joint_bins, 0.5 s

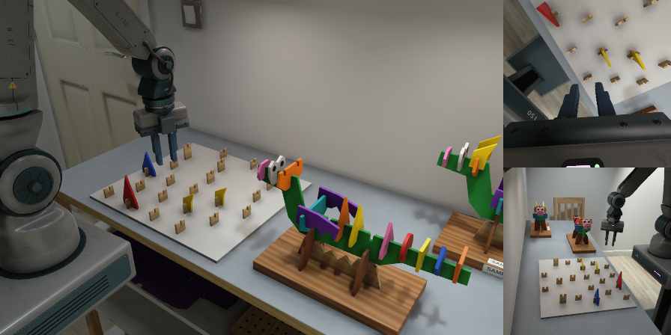R joints 6 5 0 136 0 38 -69, 379 -32 191, 0 0 -100, 89 -45 0, 24. Torso joints 519. Base. Camera -261 -702 653, 73 49 -48, 55 -83 -2

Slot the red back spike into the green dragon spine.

88 149 160 134 114 101 143 56 128 128 128 128
